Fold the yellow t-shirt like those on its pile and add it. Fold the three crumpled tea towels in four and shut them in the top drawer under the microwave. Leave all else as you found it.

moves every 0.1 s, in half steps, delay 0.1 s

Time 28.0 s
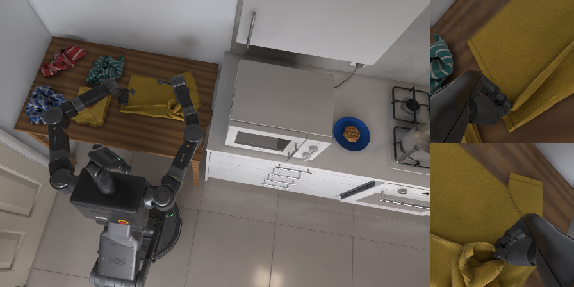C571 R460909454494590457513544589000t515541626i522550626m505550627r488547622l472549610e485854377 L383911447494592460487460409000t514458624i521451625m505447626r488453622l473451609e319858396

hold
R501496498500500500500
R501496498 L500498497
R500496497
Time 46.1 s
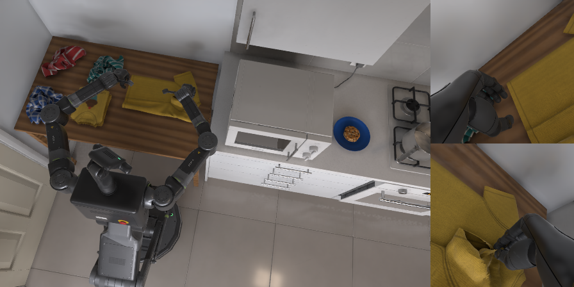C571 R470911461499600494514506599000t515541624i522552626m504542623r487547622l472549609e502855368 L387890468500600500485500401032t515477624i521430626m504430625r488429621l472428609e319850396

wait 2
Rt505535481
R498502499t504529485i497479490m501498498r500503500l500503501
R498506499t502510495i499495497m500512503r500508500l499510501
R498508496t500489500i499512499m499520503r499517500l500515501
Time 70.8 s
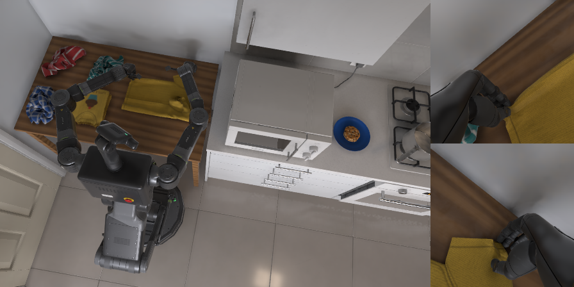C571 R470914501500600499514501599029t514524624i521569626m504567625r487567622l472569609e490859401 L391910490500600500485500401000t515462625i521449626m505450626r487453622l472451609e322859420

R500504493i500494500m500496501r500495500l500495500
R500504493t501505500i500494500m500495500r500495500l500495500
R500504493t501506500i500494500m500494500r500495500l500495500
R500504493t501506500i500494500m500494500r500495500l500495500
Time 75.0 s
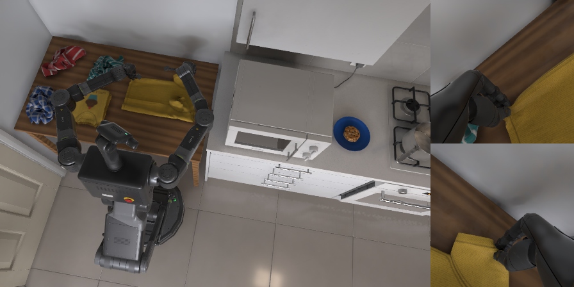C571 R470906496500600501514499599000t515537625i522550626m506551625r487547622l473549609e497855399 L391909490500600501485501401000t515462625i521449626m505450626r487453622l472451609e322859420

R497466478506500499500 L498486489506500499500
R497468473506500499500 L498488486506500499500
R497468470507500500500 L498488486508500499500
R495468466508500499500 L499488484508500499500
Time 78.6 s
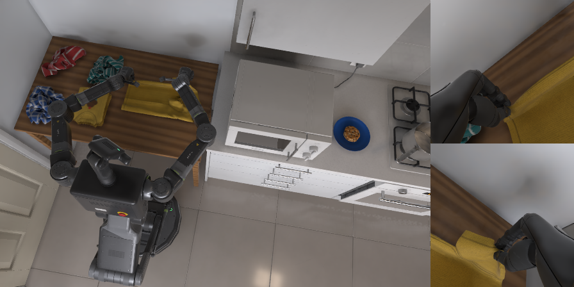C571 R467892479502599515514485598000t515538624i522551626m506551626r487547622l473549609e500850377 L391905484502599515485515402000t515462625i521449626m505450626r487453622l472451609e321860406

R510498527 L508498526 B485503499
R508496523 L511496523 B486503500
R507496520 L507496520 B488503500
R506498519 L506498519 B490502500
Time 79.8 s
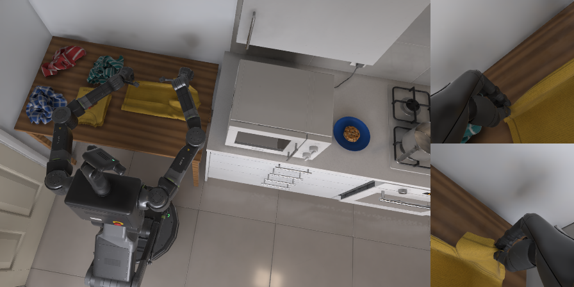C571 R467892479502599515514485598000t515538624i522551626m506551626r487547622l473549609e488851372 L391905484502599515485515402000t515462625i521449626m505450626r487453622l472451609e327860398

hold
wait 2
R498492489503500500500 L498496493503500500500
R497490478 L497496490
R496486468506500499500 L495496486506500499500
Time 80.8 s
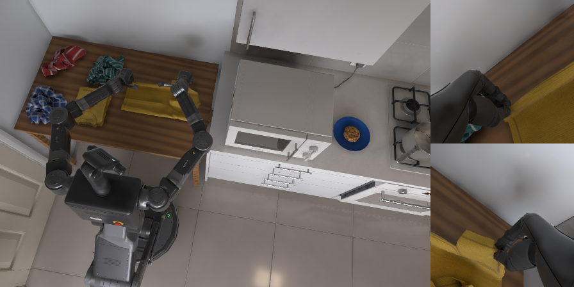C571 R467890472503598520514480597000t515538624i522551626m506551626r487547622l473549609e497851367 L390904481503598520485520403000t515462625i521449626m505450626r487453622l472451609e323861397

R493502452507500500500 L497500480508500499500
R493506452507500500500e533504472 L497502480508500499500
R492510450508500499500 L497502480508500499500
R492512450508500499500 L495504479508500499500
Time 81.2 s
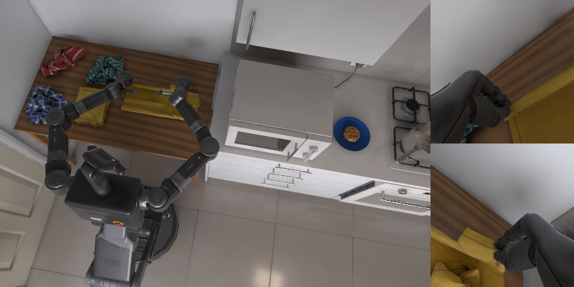C571 R465891463503597526514474595000t515538624i522551626m506551626r487547622l473549609e505852360 L389904477504597526486526405000t515462625i521449626m505450626r487453622l472451609e318863396

R492518450507500498500 L495504479508500499500
R491520454508500499500 L495506479508500499500
R493522458508500499500 L497504483508500499500
R494522464508498499500 L497506483508500499500e489506495
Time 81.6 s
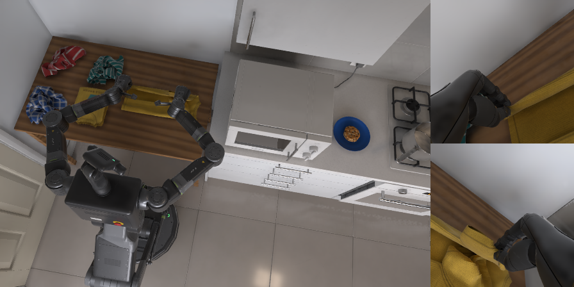C571 R464894453505595532514468594000t515538624i522551626m506551626r487547622l473549609e511855354 L389905474505595532486532406000t515462625i521449626m505450626r487453622l472451609e314865394

R495524466507500498500 L496506485508500499500
R494526471506500499500 L498506486508500499500
R496528475506500499500 L498510489506500499500
R497526480506500499500 L497508490506500499500
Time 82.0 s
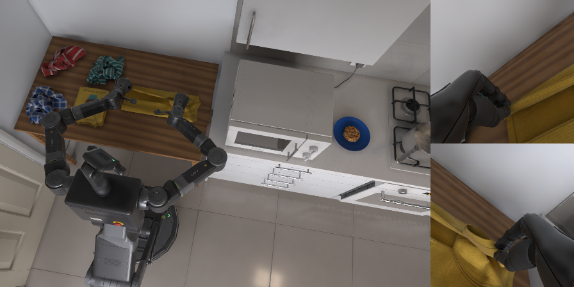C571 R463899447506593537514463592000t515538624i522551626m506551626r487547622l473549609e514859350 L388907471506593537487538408000t515462625i521449626m505450626r487453622l472451609e312867393

R497520483506500499500 L497506490
R497510490 L498502493503500500500
R498502496
hold
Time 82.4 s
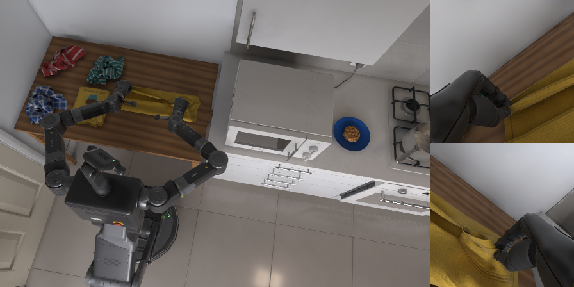C571 R463904444506591540513459590000t515538624i522551626m506551626r487547622l473549609e515863348 L388909470506592540487540409000t515462625i521449626m505450626r487453622l472451609e311869392

hold
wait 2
R499502494497500500500 L500500497
R498508493e499494502 L500504497497500500500
R499512492494500501500 L499506494493500500500
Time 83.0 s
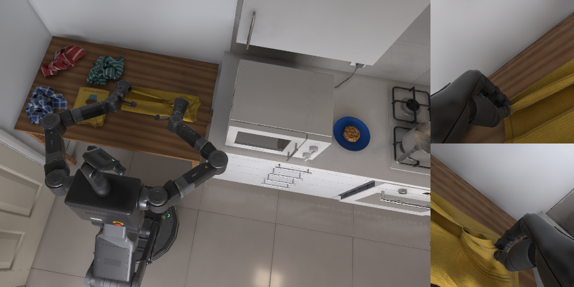C571 R463904444506592540513460591000t515538624i522551626m506551626r487547622l473549609e515863348 L388909470506591540487540410000t515462625i521449626m505450626r487453622l472451609e311869392

R499512492494500501500 L499506494492500501500
R499514492492500501500 L499506494493500502500
R498512493 L498504496494500501500
R498504496497500500500
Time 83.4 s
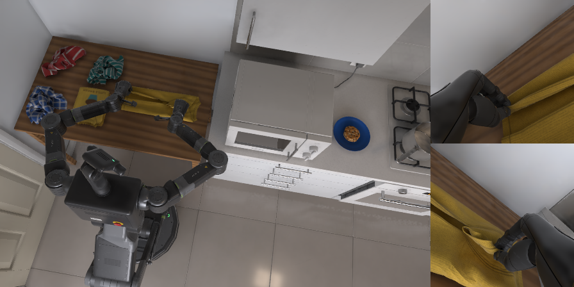C571 R462908442505593535514464592000t515538624i522551626m506551626r487547622l473549609e515862348 L388911469505593535486536408000t515462625i521449626m505450626r487453622l472451609e312868392

R498500496
L500498497
hold
hold
hold
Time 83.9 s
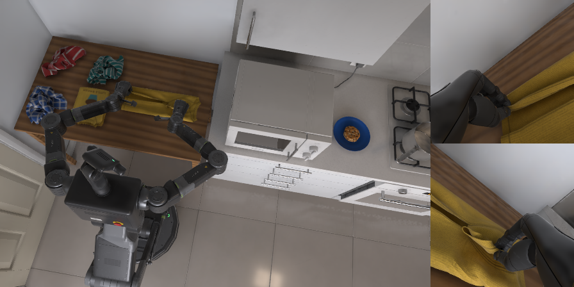C571 R462909442505594534514465593000t515538624i522551626m506551626r487547622l473549609e514862348 L388911469505594534487534407000t515462625i521449626m505450626r487453622l472451609e311868392

hold
R500498497496500499500t504534483i497481491m499491495r500502500l499502500 L500498497496500502500t505465482i497521490m500510494r500498500l500498500
R498498496492500501500t502517493i499495497m499501498r499510501l497510501 L498498496492500501500t502483492i499504498m499499497r500492501l499493501
R498496496492500501500t500495499i499511500m499512500r499515500l499516501 L498496496492500501500t500505499i499490500m498487499r499480502l499482501
R499496494492500501500t500487500i499516499m499515500r500516500l500517500 L498496493492500501500t500513500i499485500m498482501r500484501l500481500
R499496492490500500500t500484501i499516499m499515500r501510499l501512499 L499496492490500500500t500517501i499481500m499485500r501491499l501487499
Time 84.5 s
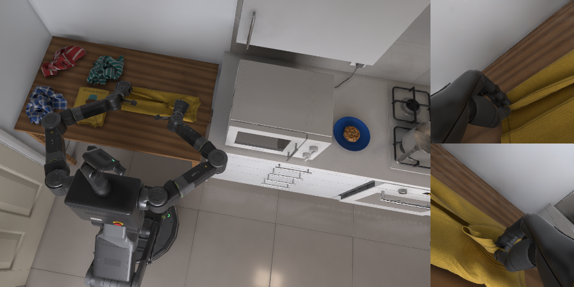C571 R462909441504595530514470594000t515540623i522554626m505555625r487555622l471558610e514861348 L388912468504595530486530406000t515460623i521446626m505445625r487444623l471443610e312867393

R499498492489500502500t500489501i500510500m500508500r501508500l501506499 L499498492490500500500t500511501i500490499m500493500r501495498
R499498492489500502500t500497500i500503500m500503500l501503499 L499498492489500502500t500504500i500498499
R499496492489500502500i500499500 L497498490489500502500
R497496490489500502500m500499500 L498496489489500502500t500499500m500501500
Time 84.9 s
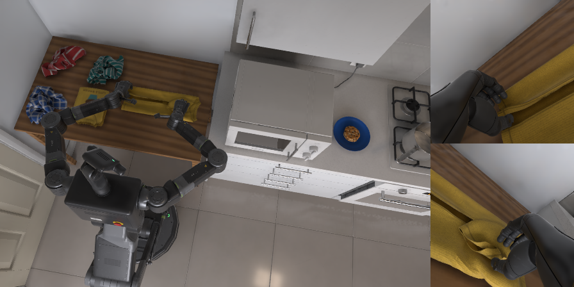C571 R462909439503597523514477596029t515525624i521569625m504569625r488567622l472569609e514860349 L388912466503597523486523404029t515475624i521431625m504431625r488433621l472430609e312866393

R495496489489500502500 L497496488489500502500
R497498488492500501500 L497496488490500503500
R497496488492500501500 L498498486492500501500
R498498486492500501500 L497498483492500501500
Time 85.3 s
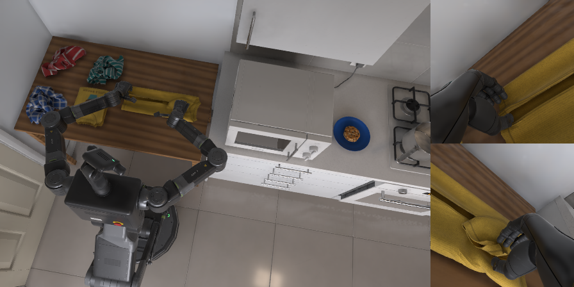C571 R462909437502599515515484598027t515526624i521568625m504568625r488568622l473570609e514859350 L387911464502599515486515402027t515474624i521432625m504432625r488432621l472430609e313865393

R497496483490500500500 L496498482490500500500e499490502
R496496482490500500500 L496498482490500500500
R496494482492500501500 L497496480492500501500
R497494483492500501500 L497496480492500501500
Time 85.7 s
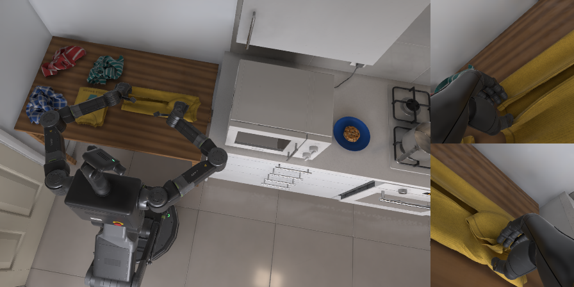C571 R461909434502600509515491599027t515526624i521568625m504568625r488568622l473570609e514857350 L387912461502600509486509401027t515474624i521432625m504432625r488432621l472430609e312863394

R497492483492500501500 L497492480492500501500
R497486483492500501500 L494484481492500501500
R498476486494500501500 L493474480
R498466489497500500500e503478500 L492466484496500502500
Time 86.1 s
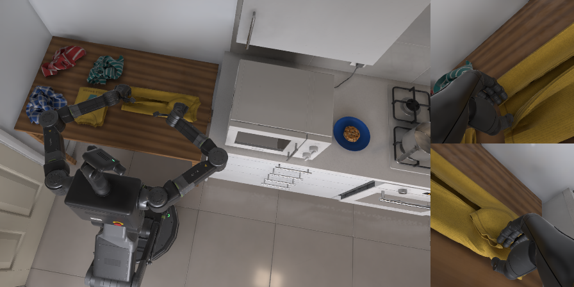C571 R461908431500600503515497599027t515526624i521568625m504568625r488568622l473570609e514856349 L386910457500600503486503401027t515474624i521432625m504432625r488432621l472430609e312862394

R498462489497500500500 L492460487496500502500
R499462492 L491456491497500500500
R498462493 L492454494
R498462496 L491454496e494474498
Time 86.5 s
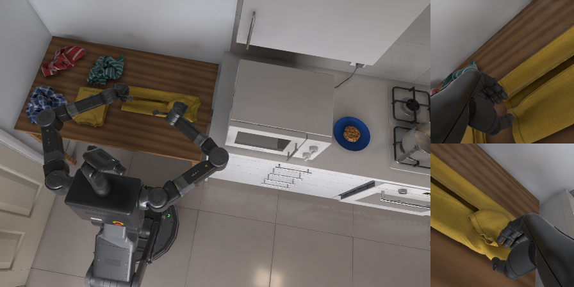C571 R461901429500600501515499599027t515526624i521568625m504568625r488568622l473570609e515852349 L385903454500600500486500401027t515474624i521432625m504432625r488432621l472430609e310859393

R498462496 L491454496e494472498
R500458497 L488452496
R500462497 L488456499
R498474499 L493468500
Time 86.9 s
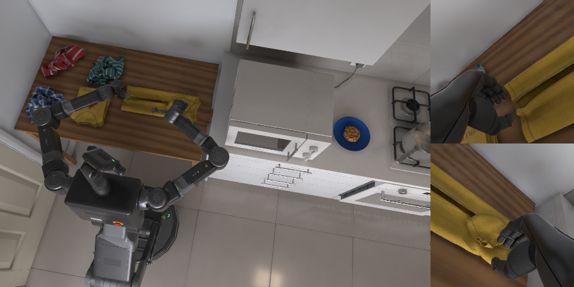C571 R460893428500600501515499599027t515526624i521568625m504568625r488568622l473570609e515849349 L383894453500600500486500401027t515474624i521432625m504432625r488432621l472430609e308854393

hold
hold
hold
B500503497
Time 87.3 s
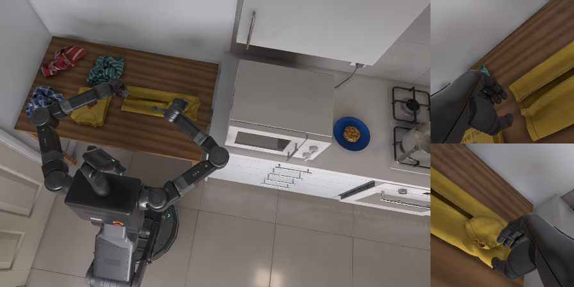C571 R460890428500600501515499599027t515526624i521568625m504568625r488568622l473570609e515848349 L382890454500600500486500401027t515474624i521432625m504432625r488432621l472430609e308852393

B502512489
B505526478
R493496500498500499500 B508539467
B510550457
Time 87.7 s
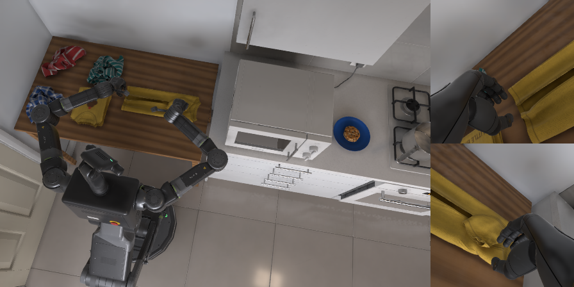C571 R461890427500600501519499598027t515526624i521568625m504568625r488568622l473570609e512848347 L383890456499600500481500402027t515474624i521432625m504432625r488432621l472430609e306852397

B511558450
B512563446
B513564445
B513561446
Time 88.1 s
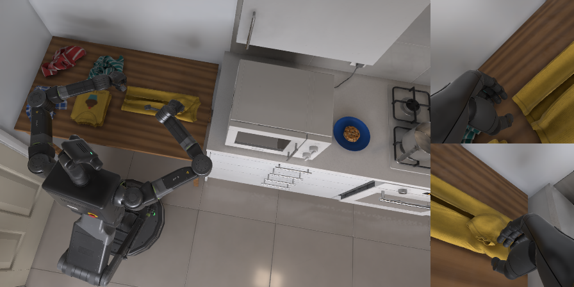C571 R455890425500600500533500594027t515526624i521568625m504568625r488568622l473570609e496848339 L382890465500600500468500405027t515474624i521432625m504432625r488432621l472430609e299852416

B512556450
B510548457
B507538467
B505525478
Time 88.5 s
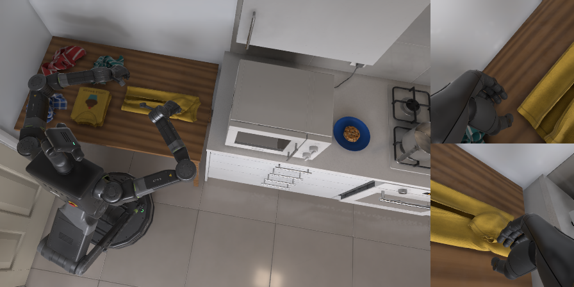C571 R451890424500600500545500589027t515526624i521568625m504568625r488568622l473570609e479848332 L385891473500600500455500411027t515474624i521432625m504432625r488432621l472430609e296852437

R504498495 B502512490
hold
L504496495
hold
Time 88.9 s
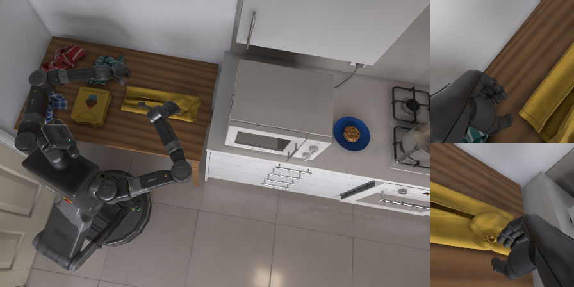C571 R450890424500600500548500588027t515526624i521568625m504568625r488568622l473570609e474848330 L386890474500600500453500412027t515474624i521432625m504432625r488432621l472430609e295852443

hold
hold
hold
hold
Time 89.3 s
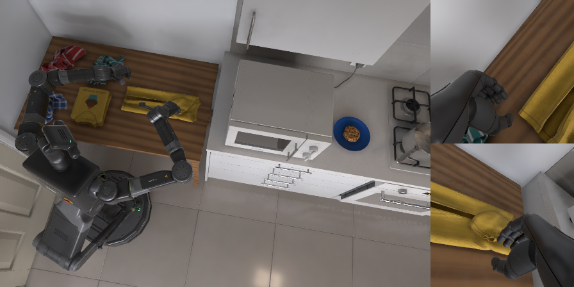C571 R450890424500600500548500588027t515526624i521568625m504568625r488568622l473570609e474848331 L385890474500600500453500412027t515474624i521432625m504432625r488432621l472430609e295852443

hold
R487500501500504500500t500494500i500506500m500506500r500506500l500506500 L498498499500508500500t500505500i500495500m500494500r500495500l501494500
R474500506500506500500 L498500499500514500500t500506500i500494500r500494500l501493500
R464502508500508500500l500505500 L497504500500520500500m500495500
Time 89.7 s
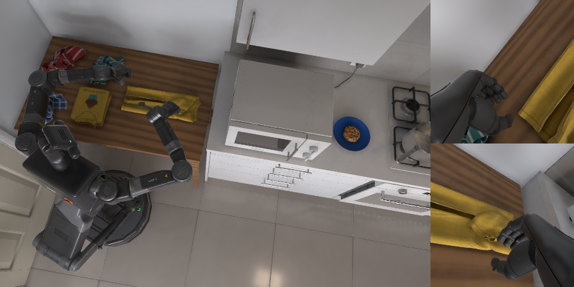C571 R449890424500600500549500587033t515523624i521571625m504571625r488571622l472573609e474848331 L386890474500600500449500414032t515476624i521430625m504429625r488429621l472427609e295852443

R461502509500510500500 L497504500500524500500l500498500
R459504509500512500500 L497504500500526500500t500501500
R455504511500512500500 L497504498501526498500
R452504512500512500500 L497504498501530498500
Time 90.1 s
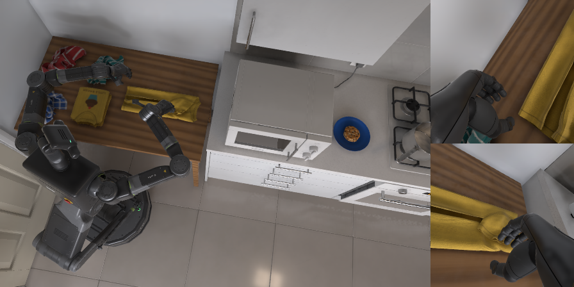C571 R441891426500600500555500583039t515520624i521574625m504574625r488574622l472576609e472848338 L385891475499600500436500423039t515480624i521426625m504426625r488426621l473423609e292853443

R449504512500512500500 L498504499500532500500
R446506513500514500500e472496552 L498504499500532500500
R443506513501516498500e468494554 L498506499500534500500
R442504515501516498500 L498506499500536500500
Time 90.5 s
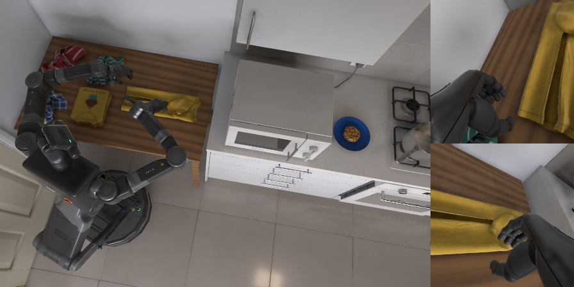C571 R430893429500600500563500577039t515520624i521574625m504574625r488574622l472576609e467848347 L385893475500600501420500440039t515480624i521426625m504426625r488426621l473423609e290855442

R439506515500514500500 L498506499500536500500
R439508515500516500500 L498508499498538499500
R441506514500516500500 L498506499500538500500
R439506515500516500500 L498506499500538500500
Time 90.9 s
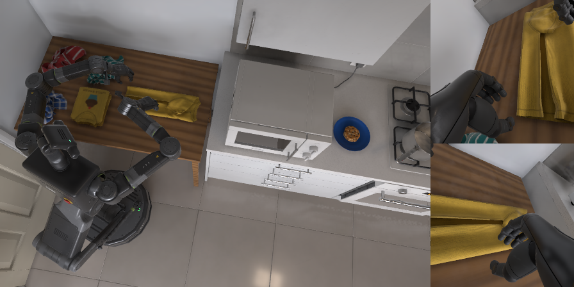C571 R418895433500600500572500570039t515520624i521574625m504574625r488574622l472576609e459848359 L385895475500600500407500463039t515480624i521426625m504426625r488426621l473423609e289857442

R441506514500516500500e451500551 L500506497500538500500
R441508514500516500500 L500506497500538500500
R441506514500516500500 L500506497500536500500e516504502
R441506514500514500500e445492542 L500504500500536500500
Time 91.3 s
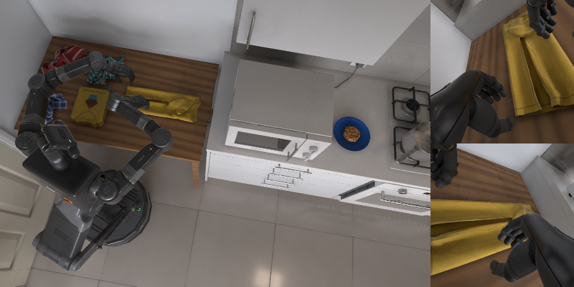C571 R406897436500600500579500561039t515520624i521574625m504574625r488574622l472576609e449849369 L385897475500600500401500489039t515480624i521426625m504426625r488426621l473423609e291860442

R445506512500514500500e446480537 L500504500501536498500
R449504512500514500500e445482534 L500504497501534498500
R450506511500514500500e446488530 L500506497500532500500
R452504512502512501500e446484527 L501504498502530501500
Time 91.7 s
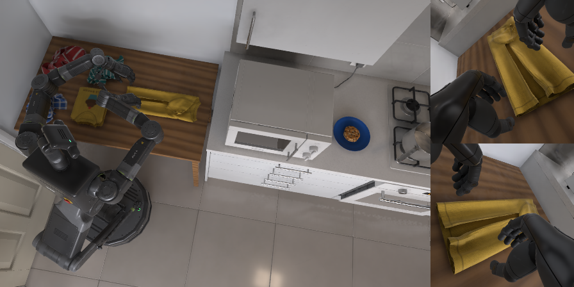C571 R394898439500600499585500552039t515520624i521574625m504574625r488574622l472576609e437846378 L384898475501600500401501514039t515480624i521426625m504426625r488426621l473423609e294861442

R455502511502512501500e448488524 L500504497502528501500
R459504509500512500500 L500506497500526500500
R461504509500510500500 L500502497500526500500
R465504507500508500500 L500502497500522500500
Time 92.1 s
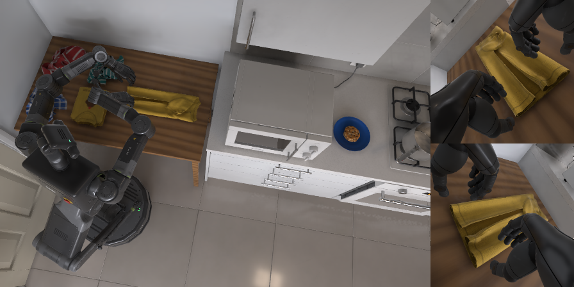C571 R385899442500600500589500545039t515520624i521574625m504574625r488574622l472576609e427844383 L384899475501600500406501534039t515480624i521426625m504426625r488426621l473423609e300861442

R472502504502508501500 L500502497502518501500
R483498500 L502500497500510500500
R494498498 L502496497500504500500
R501498498500500500500
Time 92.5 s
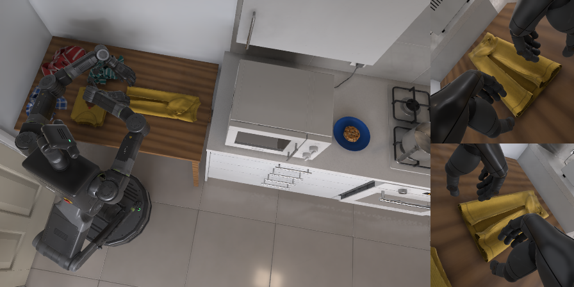C571 R380900443500600500591500541039t515520624i521574625m504574625r488574622l472576609e420846385 L384900475501600500410501544039t515480624i521426625m504426625r488426621l473423609e304861442

hold
L500498497
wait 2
R502496497
hold
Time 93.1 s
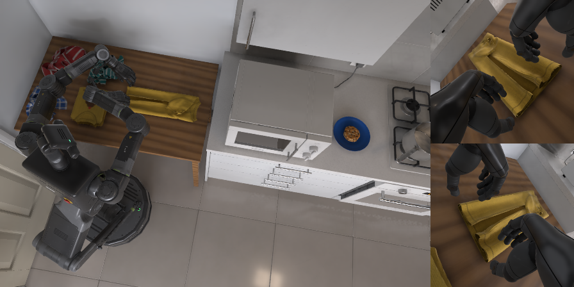C571 R380900443500600500591500541039t515520624i521574625m504574625r488574622l472576609e420846385 L384900475501600500410500544039t515480624i521426625m504426625r488426621l473423609e304861442

hold
R502498497
hold
hold
R501508498501500498500 L502506497
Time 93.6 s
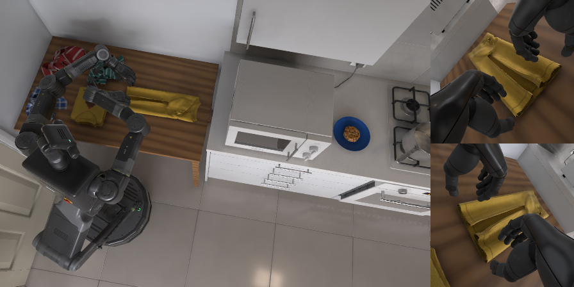C571 R380900443500600500591500541039t515520624i521574625m504574625r488574622l472576609e420846385 L384900475501600500410500544039t515480624i521426625m504426625r488426621l473423609e304861442

R503516500502500497500 L504516498498500499500
R502524501502500497500 L505526496498500496500
R503526502501500496500 L505526496498500496500
R504528501502500494500 L505526496499500494500
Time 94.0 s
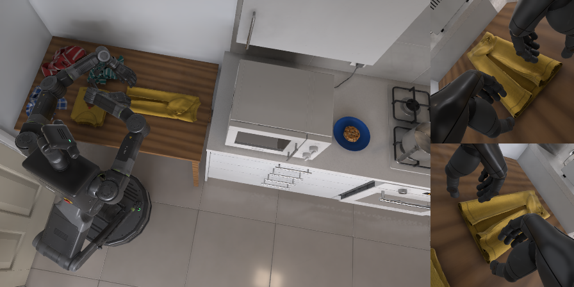C571 R381904444502600501591498541039t515520624i521574625m504574625r488574622l472576609e420848385 L385904475502600499410502544039t515480624i521426625m504426625r488426621l473423609e304863442

R503526500504500495500 L505526496498500493500
R501524498504500495500e496526502 L502524497
R501520498e496530502 L502520497498500496500
R501516498501500498500 L502516497
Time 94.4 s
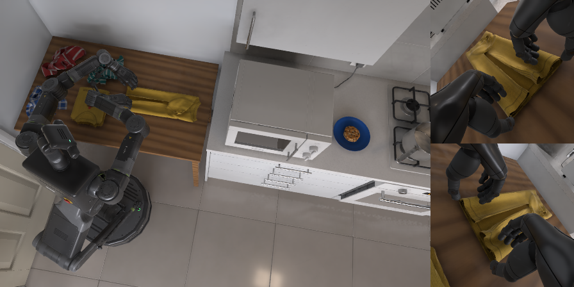C571 R381910444506600503591494541039t515520624i521574625m504574625r488574622l472576609e419852386 L386910475506600497410506544039t515480624i521426625m504426625r488426621l473423609e304867441

R502514497 L500514497
R501514496 L500514497
R500512497 L500512497
R500510497 L501508496
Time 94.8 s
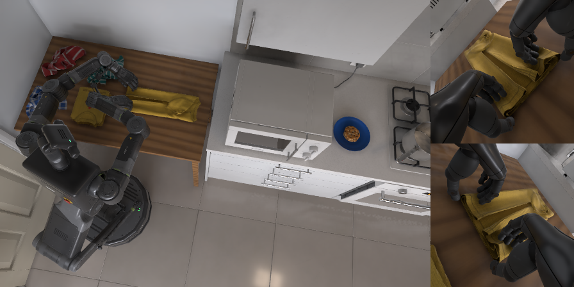C571 R381913444506600503591493541039t515520624i521574625m504574625r488574622l472576609e419855386 L386913475507600497410507544039t515480624i521426625m504426625r488426621l473423609e304869441

R500506497 L500504497
R500504497 L500502497
R500504497500500500500 L501504498
Rm500500501
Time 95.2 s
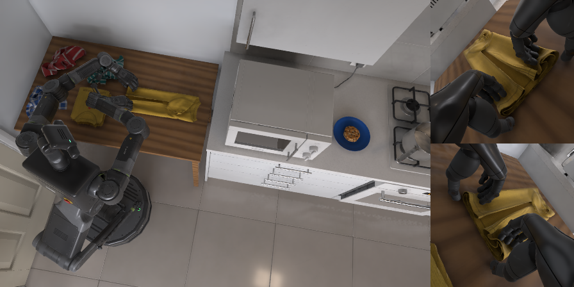C571 R381914444506600503591493541039t515520624i521574625m504574625r488574622l472576609e418856386 L386914475507600497410507544039t515480624i521426625m504426625r488426621l473423609e304870440

Rt500499501
R501504498 Lm501499500
Rm500499501
hold
Rt500504500i500497500m500496500r500496500l500495500 Lt500497500i500503500m500503500r500503500l500503500
R503506500t500505500i500496500m500494500r500494500l500494500 L502504497t500495500i500504500m499504500r500504500l500504500
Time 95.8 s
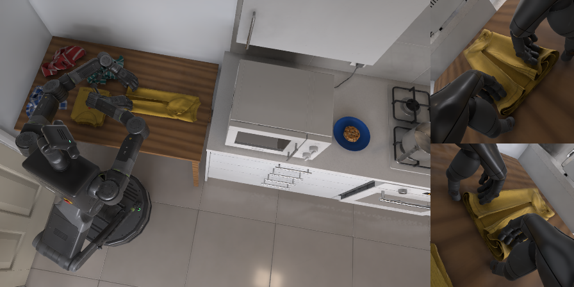C571 R381914444507600503591493541039t515520625i521574625m504574626r488574622l472576609e418856386 L386914475506600497410507544039t515480624i521426625m505426625r488426621l473423609e305870440

R506506499t500506500i500496500e502516497 L504504495i500504500m499504500r500504500
Rt500506500i500496500m500495500r500494500l500495500e502522497 L505504496i500504500m500504500r500504500l500504500
R506506499t500506500i500496500m500495500r500494500l500495500 L505504496t500495500i500504500m500504500r500504500l500504500
R506506499t500506499i500496500m500495500r500494500l500495500 L505504494i500504500m500504500r500504500l500505500
